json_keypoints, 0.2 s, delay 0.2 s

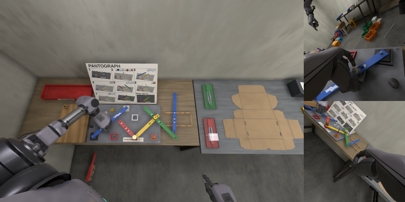R 251 -270 166, 0 0 -100, 70 71 0, 0, tips 33 78 95, 26 110 121, 5 40 64, -11 37 59, -27 36 54. L 196 393 20, 0 0 -100, 19 98 0, 14, tips 15 -26 108, 23 -67 110, 5 -43 74, -11 -40 66, -27 -38 59. Base. Head 35 68. Camera 207 33 939, 31 22 -93, 57 -82 0
{"right": {"points": [251.1, -269.9, 286.1, 244.0, -276.9, 166.1, 258.0, -262.7, 166.1], "thumb": [33.2, 78.0, 95.0], "index": [26.5, 110.3, 121.2], "middle": [5.0, 39.8, 64.1], "ring": [-11.2, 37.0, 58.7], "little": [-26.8, 36.2, 54.4]}, "left": {"points": [195.7, 392.9, 139.6, 198.8, 409.1, 19.6, 192.4, 376.1, 19.7], "thumb": [15.3, -26.3, 108.3], "index": [22.7, -66.7, 109.8], "middle": [5.0, -43.2, 74.3], "ring": [-11.3, -40.3, 65.9], "little": [-27.1, -37.8, 59.4]}, "base": [0.0, 0.0, 0.000], "head": [0.612, 1.185]}

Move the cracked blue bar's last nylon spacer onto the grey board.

{"right": {"thumb": [32.9, 78.1, 94.4], "index": [26.3, 110.4, 121.2], "middle": [5.0, 40.0, 64.7], "ring": [-11.1, 37.1, 58.6], "little": [-26.6, 36.2, 54.4]}, "left": {"points": [195.3, 393.3, 139.1, 197.6, 405.9, 19.1, 192.8, 380.1, 19.1], "thumb": [15.3, -29.4, 108.2], "index": [21.4, -58.5, 109.8], "middle": [5.0, -43.2, 74.4], "ring": [-11.4, -40.3, 66.0], "little": [-27.4, -37.8, 59.5]}}
